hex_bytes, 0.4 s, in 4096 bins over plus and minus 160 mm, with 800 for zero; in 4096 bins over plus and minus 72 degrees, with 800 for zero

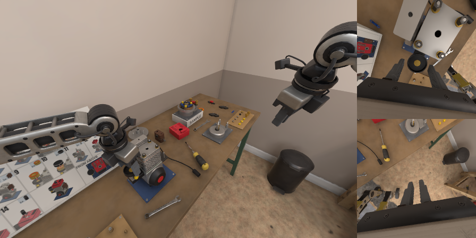R 300 223 332, 6 95 29, 87 -20 46, 15. L -166 387 290, 5 99 11, 87 1 -49, 62. Base. Camera 541, 0 55 83, 100 0 0

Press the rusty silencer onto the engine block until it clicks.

800800800800800800DC860F5DC4BD85B817687702800800800
